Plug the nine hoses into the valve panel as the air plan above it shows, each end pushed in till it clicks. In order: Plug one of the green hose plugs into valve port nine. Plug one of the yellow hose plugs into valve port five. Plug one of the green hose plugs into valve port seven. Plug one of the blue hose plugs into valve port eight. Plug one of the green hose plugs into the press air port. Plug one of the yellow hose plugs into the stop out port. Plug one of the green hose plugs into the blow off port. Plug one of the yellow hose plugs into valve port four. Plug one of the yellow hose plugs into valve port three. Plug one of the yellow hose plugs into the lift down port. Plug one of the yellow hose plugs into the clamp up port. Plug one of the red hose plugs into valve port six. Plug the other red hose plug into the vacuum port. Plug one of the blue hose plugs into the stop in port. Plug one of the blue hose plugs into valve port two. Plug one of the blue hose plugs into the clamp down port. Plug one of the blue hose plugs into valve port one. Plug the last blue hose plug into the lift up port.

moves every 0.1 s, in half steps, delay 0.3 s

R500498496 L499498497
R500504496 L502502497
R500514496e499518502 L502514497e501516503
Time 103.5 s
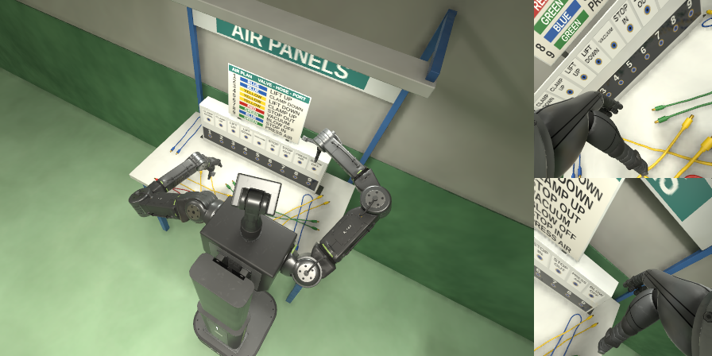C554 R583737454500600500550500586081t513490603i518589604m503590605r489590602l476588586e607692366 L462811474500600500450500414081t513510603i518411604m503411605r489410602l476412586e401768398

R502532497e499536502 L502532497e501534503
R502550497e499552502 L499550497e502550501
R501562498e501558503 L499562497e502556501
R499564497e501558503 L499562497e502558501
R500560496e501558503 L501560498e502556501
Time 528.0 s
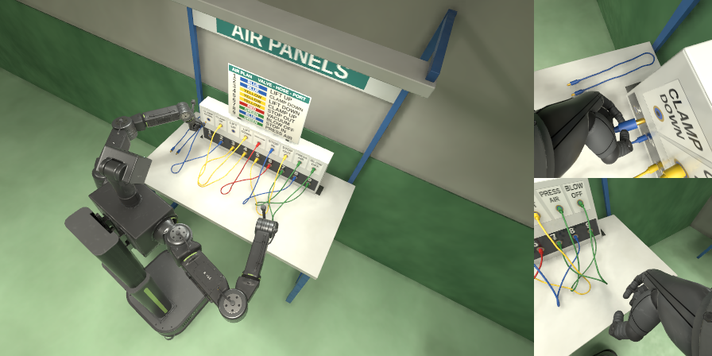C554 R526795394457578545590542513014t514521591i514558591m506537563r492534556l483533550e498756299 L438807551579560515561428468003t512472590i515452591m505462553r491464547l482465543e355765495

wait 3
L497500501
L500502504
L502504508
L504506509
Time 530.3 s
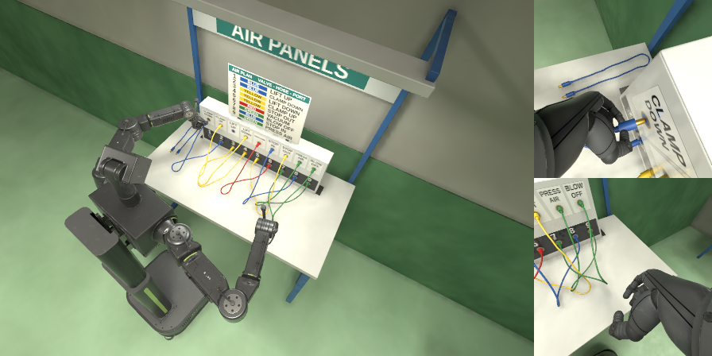C554 R526795394457578545590542513014t514521591i514558591m506537563r492534556l483533550e498756299 L441808556579560515561428467003t512472590i515452591m505462553r491464547l482465543e361766495

L495498493
L494496494
L497496498
L498496503
L502496505
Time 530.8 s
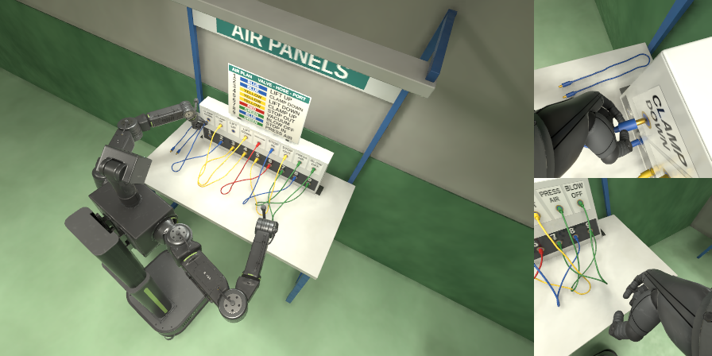C554 R526795394457578545590542513014t514521591i514558591m506537563r492534556l483533550e498756299 L441808555579560515561428467003t512472590i515452591m505462553r491464547l482465543e360766495

L502498508
L502498508
L502498505
hold
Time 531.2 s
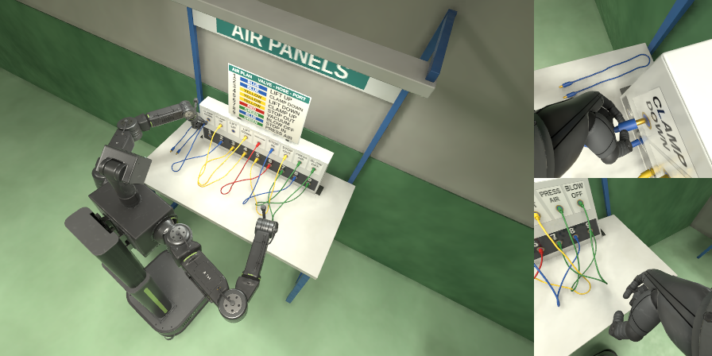C554 R526795394457578545590542513014t514521591i514558591m506537563r492534556l483533550e498756299 L441808556579560515561428467003t512472590i515452591m505462553r491464547l482465543e361766495

hold
hold
L499496502
L501492503t507478486
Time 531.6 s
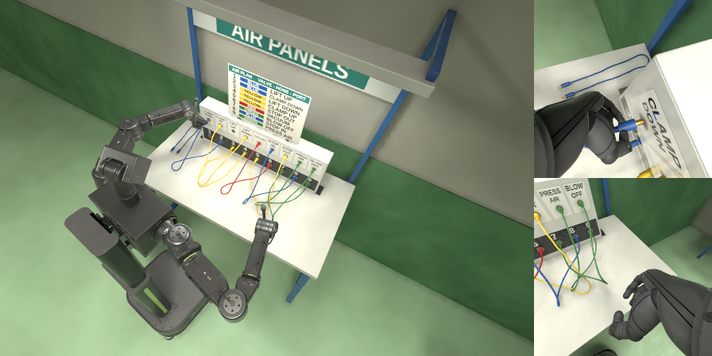C554 R526795394457578545590542513014t514521591i514558591m506537563r492534556l483533550e498756299 L441807557579560515561428467003t512472590i515452591m505462553r491464547l482465543e362766495

L502488505
L503486506
L505486507
L508490507
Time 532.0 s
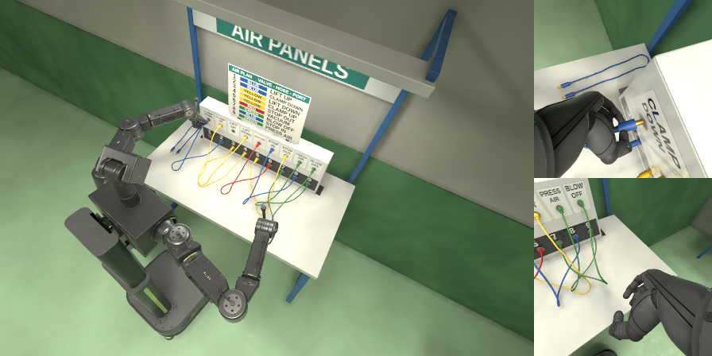C554 R526795394457578545590542513014t514521591i514558591m506537563r492534556l483533550e498756299 L441807557579560515561428467002t511472590i515452592m505462553r491464547l482465543e362766495

L508494507t505477485i505522483
L503494506
hold
hold
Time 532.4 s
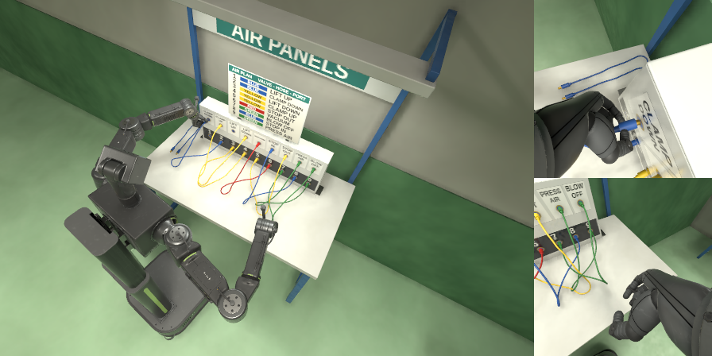C554 R526795394457578545590542513014t514521591i514558591m506537563r492534556l483533550e498756299 L442806558579560515561428467003t513472590i515452592m505462553r491464547l482465543e363765495

L502496501
L499498497t505481488i504519486m500500501r500500501l500500501
L498500492t504490495i502509494m500501504l501501503
L496500486t503501500i500497499m500501507r500501504l501502506
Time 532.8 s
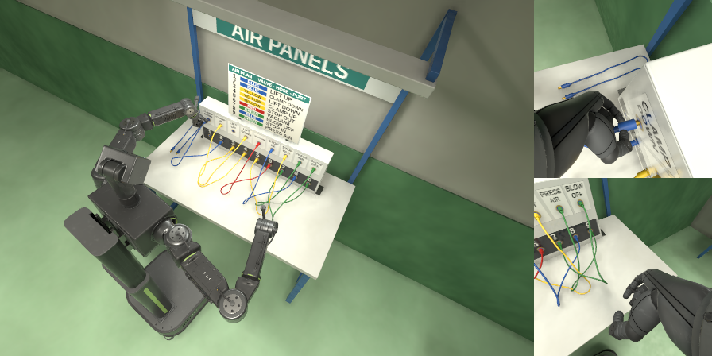C554 R526795394457578545590542513014t514521591i514558591m506537563r492534556l483533550e498756299 L442806558579560515561428468003t512472590i515452592m505462553r491464547l482465543e364765495

L494500483t502503501i499494500m500500505r500502507l500501504
L491500479t501504500i499494500m500500505
Li499496500m500500504r500501504l500500501
Lt500501500i500499500l500500501
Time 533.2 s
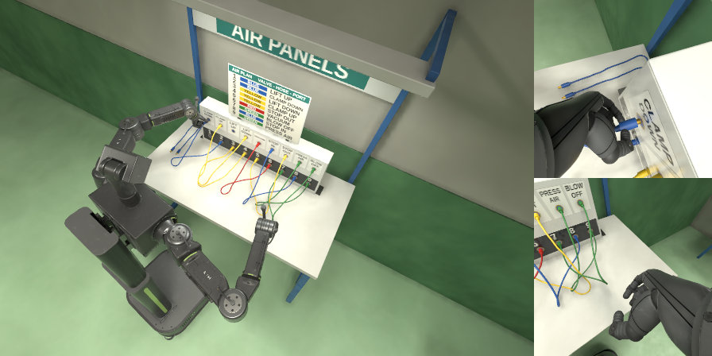C554 R527795394457578545590542513014t514521591i514558591m506537563r492534556l483533550e498756299 L442806557579560515561428467004t514473590i515449592m505463558r491465550l482467547e362765495

L497500496i500501500m500500501l500500501
Lt500498500i500503500l501500502
Lt500495500i500505500
Li501505500
